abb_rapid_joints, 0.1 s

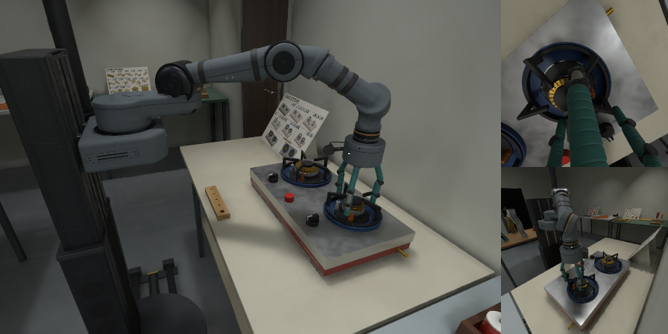R joints -1 34 70 50 -19 70 -58, 638 -274 135, 1 0 -100, 9 -100 0, 96. Torso joints 878. Base. Camera 110 -789 588, 33 83 -45, 93 -37 1
MoveAbsJ [-0.8,34.3,70.5,49.9,-18.7,69.7,-58.3], vmax, fine, tool0;
g_MoveTo 96.2;
Set_torso [878.0];
Set_base [0.0,0.0,0.0];

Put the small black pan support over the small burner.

MoveAbsJ [-1.1,34.8,70.5,50.2,-18.0,69.0,-58.6], vmax, fine, tool0;
g_MoveTo 106.3;
